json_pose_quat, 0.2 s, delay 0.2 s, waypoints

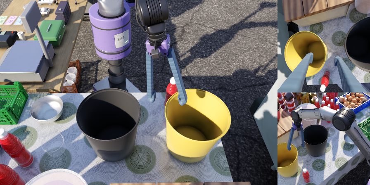R 852 -261 340, 17 11 -98, -80 -56 -20, 110. Camera 1262 -748 1086, -52 41 -75, 63 78 0
{"arm": {"position": [0.852, -0.261, 0.340], "rotation": [0.090, -0.883, 0.459, -0.048], "gripper": 0.110}}

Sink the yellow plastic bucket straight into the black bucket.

{"arm": {"position": [0.863, -0.253, 0.265]}}
